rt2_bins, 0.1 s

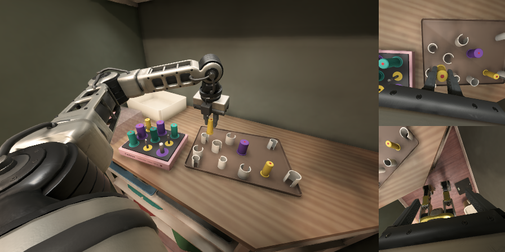R 317 -126 270, 0 0 -100, 0 -100 0, 110. L 461 291 168, 26 6 -96, 23 -97 0, 24. Base. Head 44 34. Camera 104 62 431, 60 58 -56, 70 -72 0

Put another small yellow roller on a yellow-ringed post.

0 128 128 128 128 128 128 0 116 143 130 128 128 128 205 128 128 128 128 128
